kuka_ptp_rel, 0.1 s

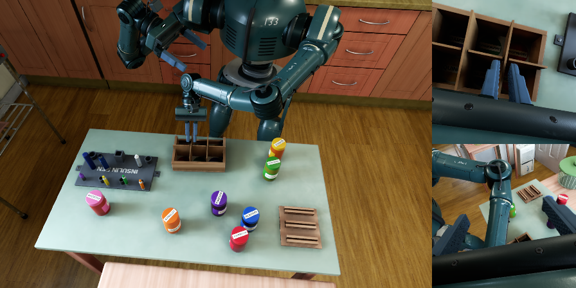R joints 49 39 -11 125 -69 83 -17, 349 -95 433, 3 92 -40, 100 -1 4, 110. L joints 77 -13 -107 89 -129 98 130, 387 -100 91, 52 22 -82, 39 -92 0, 14. Torso joints 435. Base. Camera 934 245 909, -55 -24 -80, -42 91 1

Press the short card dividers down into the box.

L: PTP_REL {A1 0.45, A2 0.87, A3 0.23, A4 -0.18, A5 0.05, A6 -0.60, A7 -0.98}
L: GRIP(1.4)
